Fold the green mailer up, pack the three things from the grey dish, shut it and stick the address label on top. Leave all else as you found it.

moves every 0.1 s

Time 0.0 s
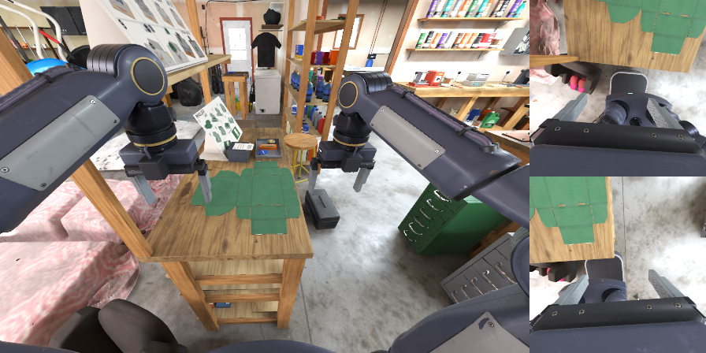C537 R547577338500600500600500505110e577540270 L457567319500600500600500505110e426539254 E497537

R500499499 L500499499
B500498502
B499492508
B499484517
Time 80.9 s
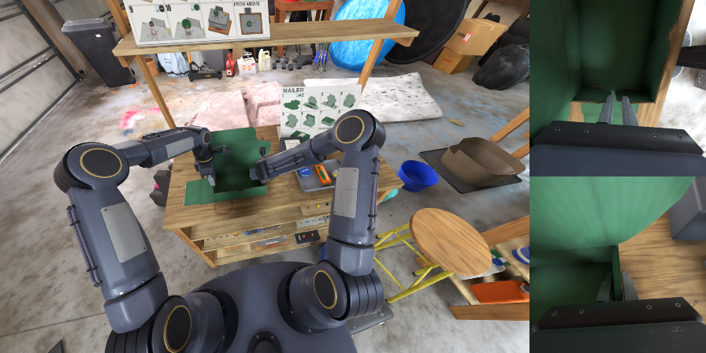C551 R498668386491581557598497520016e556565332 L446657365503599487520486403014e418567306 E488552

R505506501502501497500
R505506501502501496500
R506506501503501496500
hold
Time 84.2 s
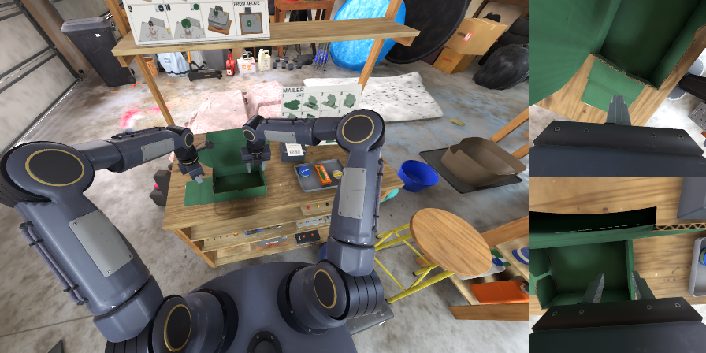C552 R491649376497600506598501519050e557565331 L433650361500600500559500419000e415556293 E488552

R478527488491500498500 L481500496500481500500
R488542494496501499500e485526517 L482499496500481500500
R496548497e491527516 L483499496500482500500
R501539499500500500500 L483499496500482500500
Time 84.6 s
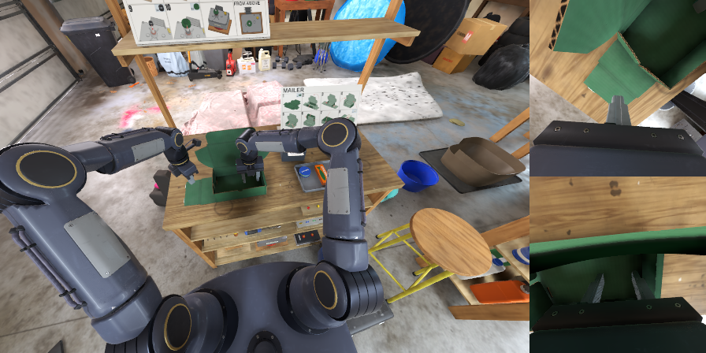C552 R487667374499600500598501518050e550575338 L426650360500600500579500439000e414555291 E488552

R501524499 L482500496500481500500
R500515499 L482501496500480500500
R500514499 L484503497500481500500
R500515499 L485506498500481500500
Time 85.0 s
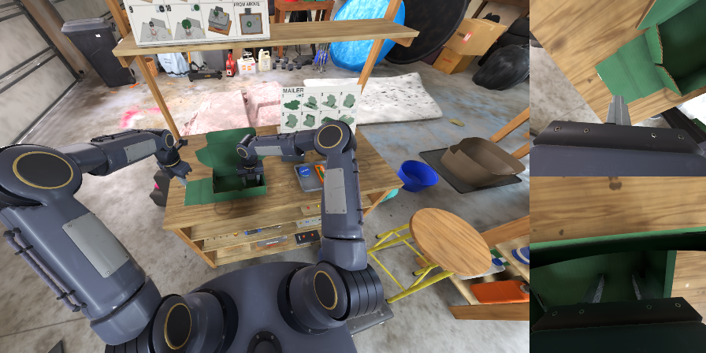C551 R487670375500600501598500519050e549577340 L418650359500600500593500464000e413554291 E488552

L486509499500481500500
L487511500500481500500
L488513501500481500500
L488514500500481500500
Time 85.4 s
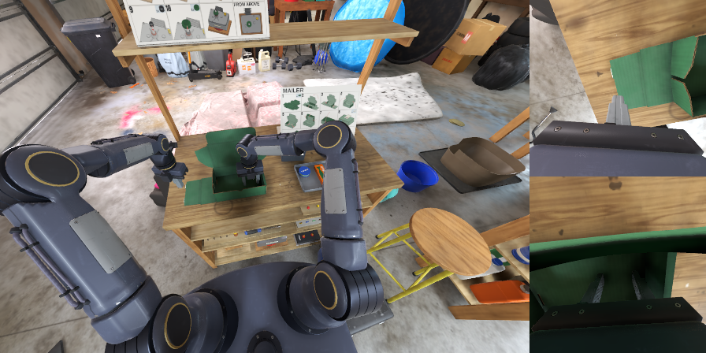C551 R487670375500600501598500519050e548578340 L412656359500600500600500492000e412556292 E488552

L489514500500481500500
L489513500500482500500
L490515500500483500500
L494521500500489500500
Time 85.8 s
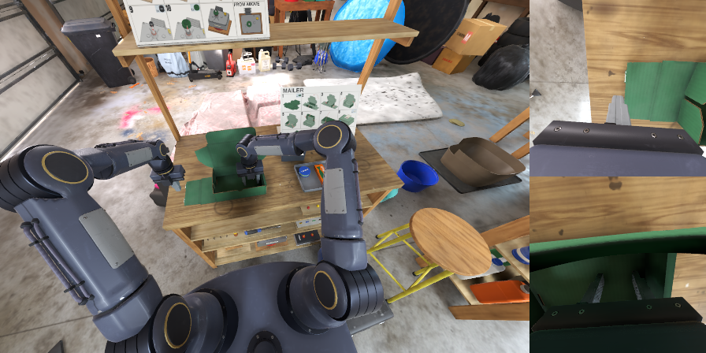C551 R487670375500600501598500519050e548578340 L408662359500600500598500518000e412558295 E488552

L499524500
L501516500
L501505500
L500500500
hold
